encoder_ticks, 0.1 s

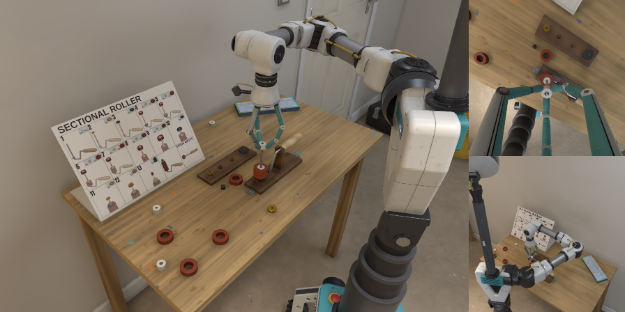R joints 99 51 -83 119 -84 97 5, 411 -145 945, 0 0 -100, -43 -90 0, 18, tips 0 -15 198, 12 8 199, -15 7 199. Torso joints 285. Base. Camera 240 731 1555, 23 -77 -59, -96 -29 1
3169,2629,1100,3407,1094,3154,2101,18,0,-15,198,12,8,199,-15,7,199,285,0,0,2048

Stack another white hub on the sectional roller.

3136,2634,1084,3416,1056,3128,2100,18,0,7,191,-17,-9,184,17,-10,183,285,0,0,2048
